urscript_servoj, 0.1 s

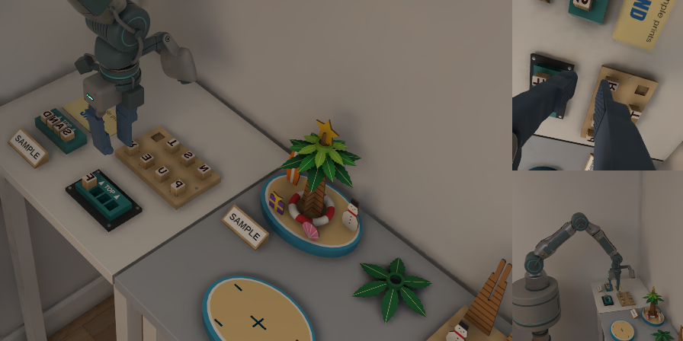R joints -1 47 99 0 34 93, 599 8 884, 0 0 -100, 100 -4 0, 29. Torso joints 247. Camera -76 -844 1928, 54 44 -71, 69 -72 9
servoj([-0.0152, 0.8158, 1.7277, -0.0081, 0.5991, 1.6297])
rq_move(174)
set_torso([0.247])

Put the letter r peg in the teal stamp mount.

servoj([-0.0258, 0.8705, 1.6249, -0.0063, 0.6416, 1.6391])
